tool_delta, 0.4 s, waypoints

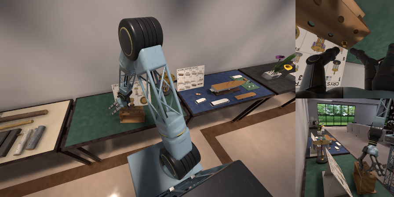R -245 776 604, -27 92 29, -79 -5 -61, 30, tips 0 -28 176, 30 124 157, 0 26 178, -30 125 157. Base. Head -22 48. Camera 964, 0 74 67, 100 0 0

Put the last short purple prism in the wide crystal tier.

R501499504500500500501t500501500i500500500m500499500r500499500 B500500500
